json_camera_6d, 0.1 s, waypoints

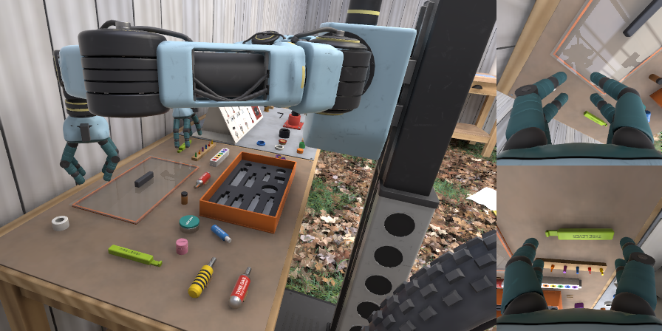R -211 -98 1079, 9 91 39, 18 -40 90, 112, tips 19 -66 131, 19 66 131, -19 66 131, -19 -66 131. L -340 16 668, -7 90 43, 92 -11 39, 32, tips 19 23 131, 19 -25 132, -19 -25 132, -19 25 132. Base. Camera 422, 8 -90 -42
{"right": {"position": [-0.211, -0.098, 1.079], "rotation": [-0.980, 0.014, 0.199, 0.176, -0.404, 0.898], "gripper": 0.112, "thumb": [0.019, -0.066, 0.131], "index": [0.019, 0.066, 0.131], "middle": [-0.019, 0.066, 0.131], "ring": [-0.019, -0.066, 0.131]}, "left": {"position": [-0.340, 0.016, 0.668], "rotation": [-0.394, -0.417, 0.819, 0.916, -0.109, 0.385], "gripper": 0.032, "thumb": [0.019, 0.023, 0.131], "index": [0.019, -0.025, 0.132], "middle": [-0.019, -0.025, 0.132], "ring": [-0.019, 0.025, 0.132]}, "base": [0.000, 0.000, 0.000]}

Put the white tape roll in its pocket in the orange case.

{"right": {"position": [-0.211, -0.098, 1.080], "rotation": [-0.983, 0.022, 0.185, 0.161, -0.402, 0.901], "gripper": 0.112, "thumb": [0.019, -0.066, 0.131], "index": [0.019, 0.066, 0.131], "middle": [-0.019, 0.066, 0.131], "ring": [-0.019, -0.066, 0.131]}, "left": {"position": [-0.379, 0.072, 0.639], "rotation": [-0.161, -0.430, 0.888, 0.984, 0.004, 0.180], "gripper": 0.026, "thumb": [0.019, 0.020, 0.130], "index": [0.019, -0.021, 0.132], "middle": [-0.019, -0.021, 0.132], "ring": [-0.019, 0.021, 0.132]}, "base": [0.000, 0.000, 0.000]}
